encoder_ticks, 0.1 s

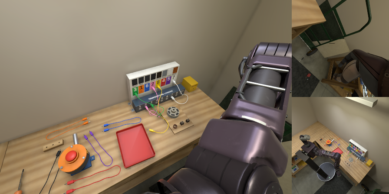R joints -44 112 -56 119 35 -44 167, 21 -512 153, -41 9 -91, -22 -98 0, 13, tips 13 22 104, 13 57 105, 6 37 63, -8 34 55, -18 32 50. Torso joints 855. Base. Head -37 46. Camera 129 -37 728, 55 -42 -72, -60 -80 1
1549,3324,1416,3397,2447,1549,3949,13,13,22,104,13,57,105,6,37,63,-8,34,55,-18,32,50,855,0,0,2048,1628,2571

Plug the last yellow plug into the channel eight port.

1564,3325,1423,3422,2423,1521,3965,13,12,21,105,13,57,105,6,37,62,-8,34,56,-18,32,50,855,0,0,2048,1628,2571
